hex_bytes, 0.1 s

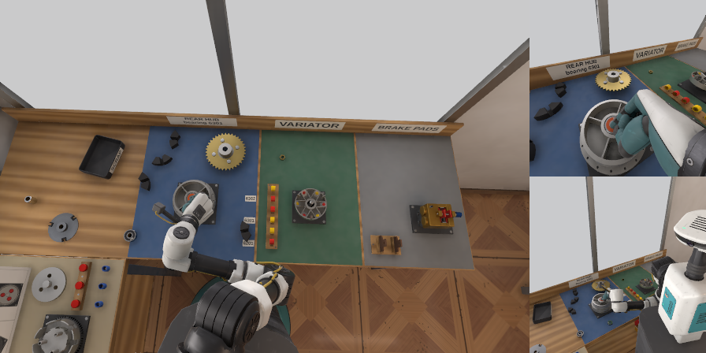R -233 994 261, -38 83 41, 73 0 68, 0, tips 21 44 80, 18 43 123, 6 44 74, -10 40 66, -22 38 60. Base. Camera 1074, 1 95 32, 100 -1 0

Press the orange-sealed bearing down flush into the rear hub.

7F780181A800800800FFF800800800800800800800800800800800800800800800800800800
